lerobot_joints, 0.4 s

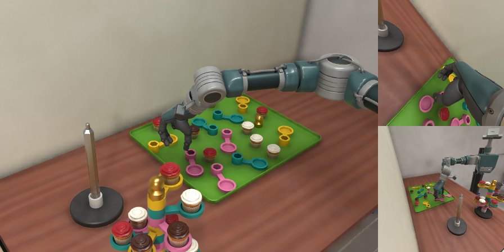R joints 88 66 -90 78 64 -68 51, 613 -465 96, -10 3 -99, 82 -56 -10, 43, tips 14 18 124, 24 75 125, 6 76 125, -10 40 66, -22 39 60. Torso joints 621. Base. Camera 606 466 778, -2 -83 -56, -100 0 4
{"j1.pos": 87.9, "j2.pos": 65.7, "j3.pos": -90.0, "j4.pos": 77.5, "j5.pos": 64.2, "j6.pos": -68.1, "j7.pos": 51.1, "grip.pos": 44, "thumb_x.pos": 14.5, "thumb_y.pos": 18.0, "thumb_z.pos": 124.1, "index_x.pos": 23.8, "index_y.pos": 75.4, "index_z.pos": 125.1, "middle_x.pos": 6.4, "middle_y.pos": 75.8, "middle_z.pos": 124.9, "ring_x.pos": -9.9, "ring_y.pos": 40.2, "ring_z.pos": 65.8, "little_x.pos": -21.5, "little_y.pos": 38.7, "little_z.pos": 59.6, "t1.pos": 621.2, "forward.pos": 0.0, "left.pos": 0.0, "turn_left.pos": 0.0}

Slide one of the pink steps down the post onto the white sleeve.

{"j1.pos": 85.5, "j2.pos": 70.4, "j3.pos": -87.9, "j4.pos": 80.0, "j5.pos": 64.0, "j6.pos": -68.1, "j7.pos": 67.6, "grip.pos": 45, "thumb_x.pos": 14.6, "thumb_y.pos": 18.6, "thumb_z.pos": 124.1, "index_x.pos": 23.8, "index_y.pos": 75.5, "index_z.pos": 125.0, "middle_x.pos": 6.4, "middle_y.pos": 75.4, "middle_z.pos": 124.8, "ring_x.pos": -10.0, "ring_y.pos": 40.3, "ring_z.pos": 65.9, "little_x.pos": -21.4, "little_y.pos": 39.2, "little_z.pos": 59.4, "t1.pos": 621.2, "forward.pos": 0.0, "left.pos": 0.0, "turn_left.pos": 0.0}
